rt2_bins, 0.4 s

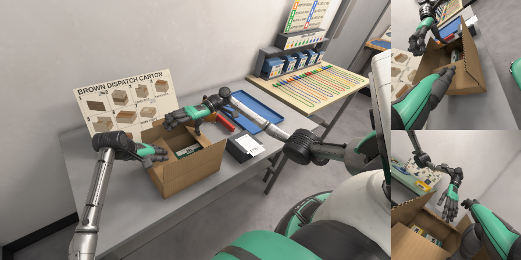R 557 -9 173, 1 56 -83, 1 83 56, 96, tips 15 -37 105, 21 129 107, 4 130 108, -12 131 104, -31 125 83. L 502 170 128, -4 10 -99, -42 90 11, 29, tips 55 -104 74, 27 -144 97, 4 -152 103, -17 -145 97, -39 -123 85. Base. Camera 91 292 692, 59 -46 -66, -56 -83 7

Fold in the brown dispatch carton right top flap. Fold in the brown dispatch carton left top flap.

0 128 133 108 128 128 128 0 128 129 128 128 128 128 128 128 128 128 128 128 128 128 128 128 129 103 128 128 128 171 128 128 128 128 128 128 129 124 123 128 128 128 128 128 128 128 128 128
